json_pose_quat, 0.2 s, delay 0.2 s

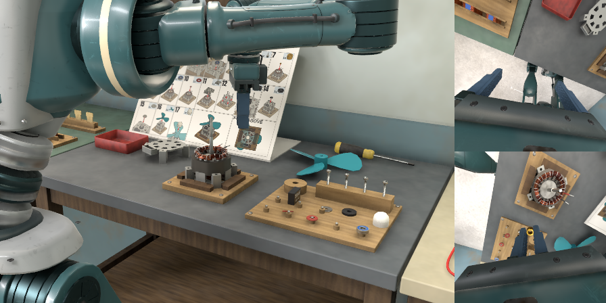R 349 -271 163, 0 -1 -100, 90 44 -1, 14. L 320 200 245, 0 0 -100, 0 -100 0, 110. Base. Camera -601 -594 435, 89 33 -32, 35 -93 1
{"right": {"position": [0.349, -0.271, 0.163], "rotation": [0.001, 0.531, 0.847, -0.004], "gripper": 0.014}, "left": {"position": [0.320, 0.200, 0.245], "rotation": [0.000, -1.000, 0.000, 0.000], "gripper": 0.110}, "base": [0.000, 0.000, 0.000]}

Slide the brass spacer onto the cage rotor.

{"right": {"position": [0.373, -0.195, 0.200], "rotation": [-0.001, 0.531, 0.847, -0.003], "gripper": 0.010}}
